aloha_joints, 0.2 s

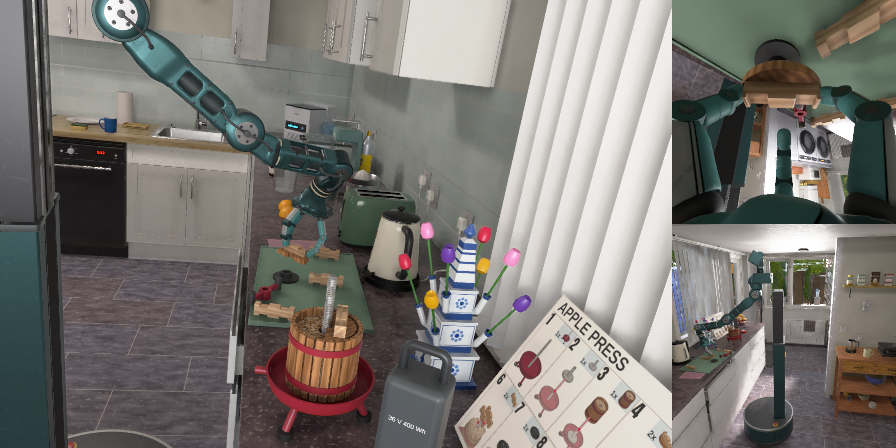R joints -4 44 36 27 -102 98, 500 44 954, -38 -25 -89, 13 -97 22, 71, tips 0 -53 152, 41 24 152, -26 15 150. Torso joints 836. Base. Camera 167 -1250 1452, 31 90 -30, 95 -29 12
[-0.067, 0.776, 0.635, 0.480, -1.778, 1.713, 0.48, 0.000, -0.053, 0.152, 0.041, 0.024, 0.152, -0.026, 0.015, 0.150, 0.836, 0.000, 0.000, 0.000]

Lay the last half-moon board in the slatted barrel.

[-0.018, 0.816, 0.564, 0.380, -1.842, 1.496, 0.38, 0.000, -0.044, 0.151, 0.030, 0.014, 0.150, -0.029, 0.017, 0.151, 0.836, 0.000, 0.000, 0.000]
